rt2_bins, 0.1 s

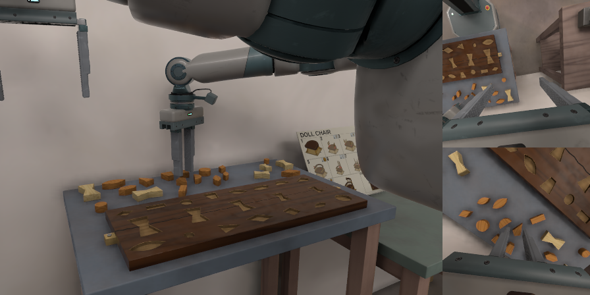R 695 116 45, 0 0 -100, -52 85 0, 36. L 560 429 270, 0 0 -100, 0 100 0, 128. Base. Camera -144 419 318, 87 -43 -23, -44 -90 0

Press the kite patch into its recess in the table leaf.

0 128 128 126 128 128 128 183 128 128 128 128 128 128 0 128 128 128
